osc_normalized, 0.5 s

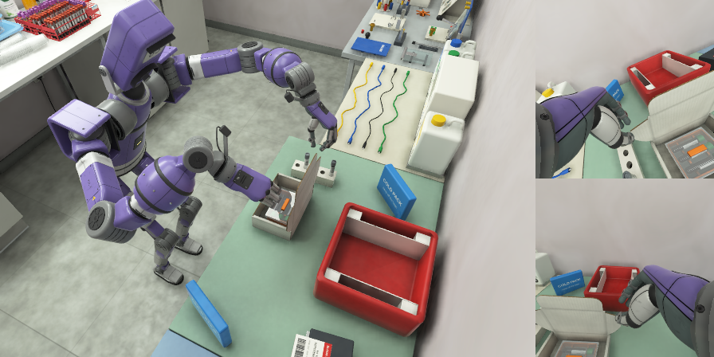R 641 -145 280, 22 48 -85, 96 -25 11, 18, tips 15 30 125, 21 62 126, 4 63 126, -12 63 122. L 679 142 210, -1 -25 -97, -100 0 1, 15, tips 15 -31 125, 21 -61 125, 4 -62 125, -12 -62 122. Base. Camera 872 -670 993, -27 59 -76, 91 42 0

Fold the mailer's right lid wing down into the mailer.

[0.270, 0.149, -0.348, -0.331, 0.193, 0.320, 1.00, 0.011, 0.105, -0.037, -0.003, -0.071, -0.022, 0.000, -0.038, -0.014, 0.000, -0.009, 0.000, 0.069, -0.131, 0.029, -0.030, -0.004, -0.002, 0.78, 0.001, -0.009, 0.001, 0.000, 0.009, 0.001, 0.000, 0.010, 0.001, 0.000, 0.011, 0.001, 0.000, 0.000, 0.000]
